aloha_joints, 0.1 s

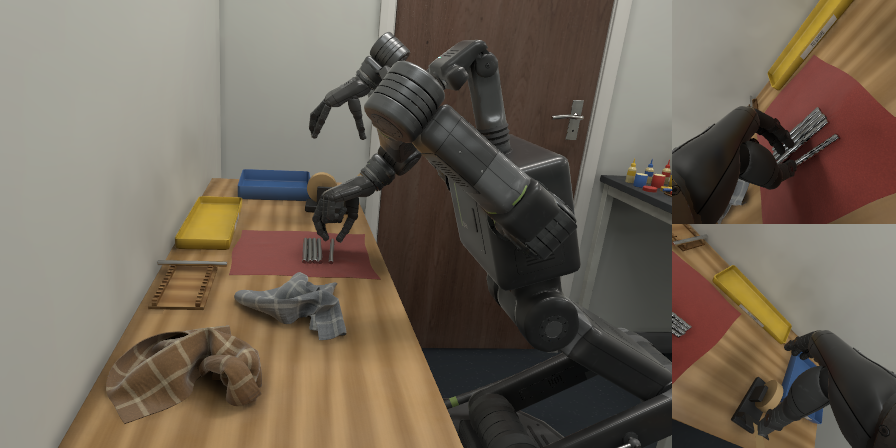R joints 150 54 -79 123 -82 109 -117, 413 -226 1023, 0 -17 -98, 100 0 0, 96, tips 15 -12 123, 21 106 124, 4 106 125, -13 107 122, -28 104 102. L joints 146 8 -105 126 78 -88 110, 434 -3 843, 15 20 -97, -99 6 -14, 15, tips 15 -32 124, 24 -62 125, 6 -62 125, -10 -40 65, -21 -39 59. Torso joints 99. Base. Camera 539 1079 1231, -10 -94 -32, -100 8 6
[2.548, 0.132, -1.834, 2.191, 1.358, -1.536, 1.922, 0.15, 0.015, -0.032, 0.124, 0.024, -0.062, 0.125, 0.006, -0.062, 0.125, -0.010, -0.040, 0.065, -0.021, -0.039, 0.059, 2.621, 0.944, -1.371, 2.144, -1.437, 1.897, -2.040, 1.00, 0.015, -0.012, 0.123, 0.021, 0.106, 0.124, 0.004, 0.106, 0.125, -0.013, 0.107, 0.122, -0.028, 0.104, 0.102, 0.099, 0.000, 0.000, 0.000]

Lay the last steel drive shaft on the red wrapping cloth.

[2.576, 0.138, -1.827, 2.186, 1.384, -1.528, 1.906, 0.15, 0.015, -0.032, 0.124, 0.024, -0.062, 0.125, 0.006, -0.062, 0.125, -0.010, -0.040, 0.066, -0.021, -0.039, 0.059, 2.624, 0.943, -1.369, 2.141, -1.435, 1.900, -2.041, 1.00, 0.015, -0.012, 0.123, 0.021, 0.106, 0.124, 0.004, 0.106, 0.125, -0.013, 0.107, 0.122, -0.028, 0.104, 0.102, 0.098, 0.000, 0.000, 0.000]
